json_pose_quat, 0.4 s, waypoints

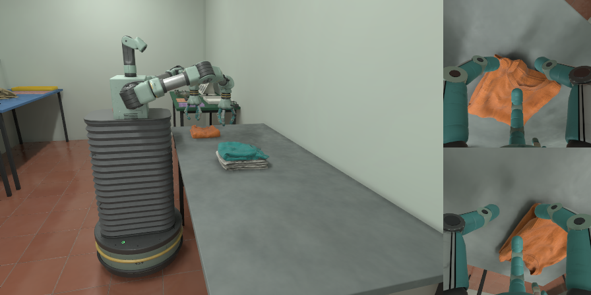R 562 -3 90, 0 0 -100, -100 -2 0, 54, tips 0 -35 147, 30 17 147, -30 17 147. L 396 183 87, 0 0 -100, 49 87 0, 53, tips 0 35 147, 30 -17 147, -30 -17 147. Base. Camera 156 -1557 473, 23 92 -32, 97 -23 2
{"right": {"position": [0.562, -0.003, 0.090], "rotation": [0.000, -0.712, 0.702, 0.001], "gripper": 0.054, "thumb": [0.000, -0.035, 0.147], "index": [0.030, 0.017, 0.147], "middle": [-0.030, 0.017, 0.147]}, "left": {"position": [0.396, 0.183, 0.087], "rotation": [0.001, -0.251, -0.968, 0.001], "gripper": 0.053, "thumb": [0.000, 0.035, 0.147], "index": [0.030, -0.017, 0.147], "middle": [-0.030, -0.017, 0.147]}, "base": [0.000, 0.000, 0.000]}

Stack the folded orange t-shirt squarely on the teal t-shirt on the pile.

{"right": {"position": [0.562, -0.004, 0.090], "index": [0.031, 0.018, 0.147], "middle": [-0.030, 0.017, 0.146]}, "left": {"position": [0.406, 0.122, 0.068], "rotation": [0.002, -0.255, -0.967, 0.001], "thumb": [0.000, 0.034, 0.147], "middle": [-0.030, -0.018, 0.147]}}
